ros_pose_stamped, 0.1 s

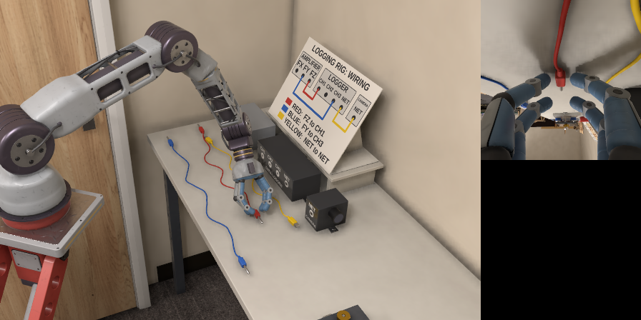R 565 -446 30, -50 -41 -76, 62 -78 0, 25, tips 18 -21 147, 18 20 147, -18 20 147, -18 -20 147. Base. Camera -672 -779 1098, 78 24 -57, 30 -96 0
pose: {position: {x: 0.5651, y: -0.4463, z: 0.0297}, orientation: {x: 0.886, y: 0.309, z: -0.325, w: 0.116}}
gripper: {position: 0.0246}
thumb: {thumb_x: 0.0184, thumb_y: -0.0205, thumb_z: 0.1470}
index: {index_x: 0.0184, index_y: 0.0201, index_z: 0.1466}
middle: {middle_x: -0.0184, middle_y: 0.0201, middle_z: 0.1466}
ring: {ring_x: -0.0184, ring_y: -0.0201, ring_z: 0.1466}
base: {forward: 0.0000, left: 0.0000, turn_left: 0.000}

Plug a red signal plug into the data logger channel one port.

pose: {position: {x: 0.5652, y: -0.4463, z: 0.0242}, orientation: {x: 0.886, y: 0.309, z: -0.324, w: 0.116}}
gripper: {position: 0.0248}
index: {index_x: 0.0184, index_y: 0.0204, index_z: 0.1467}
middle: {middle_x: -0.0184, middle_y: 0.0203, middle_z: 0.1467}
ring: {ring_x: -0.0184, ring_y: -0.0203, ring_z: 0.1467}
